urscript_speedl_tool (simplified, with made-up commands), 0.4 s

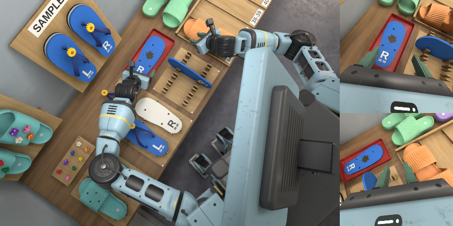R 120 953 498, -45 72 53, 76 -1 65, 36. L -119 982 361, 22 68 70, 95 2 -32, 88. Base. Camera 1101, 0 99 16, 100 0 0

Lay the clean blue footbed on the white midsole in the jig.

right: speedl(in_tool([0.000, 0.000, 0.000, 0.00, 0.00, 0.00]), a=5)
right: rq_move(172)
left: speedl(in_tool([0.000, 0.000, 0.000, 0.00, 0.00, 0.00]), a=5)
left: rq_move(52)
set_base([-0.145, -0.051, 0.415])
